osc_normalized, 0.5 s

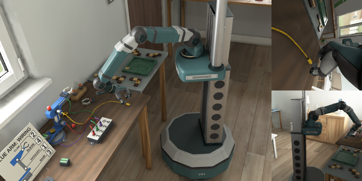R 468 179 750, -45 29 -85, -54 -84 0, 13, tips 18 27 107, 17 67 108, 6 44 74. Base. Camera 294 1569 1896, 7 -79 -61, -100 -1 -9

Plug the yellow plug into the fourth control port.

[0.006, 0.023, -0.123, 0.000, 0.000, 0.000, 0.72, 0.000, 0.000, 0.000, 0.000, 0.000, 0.000, 0.000, 0.000, 0.000, 0.000, 0.000, 0.000]
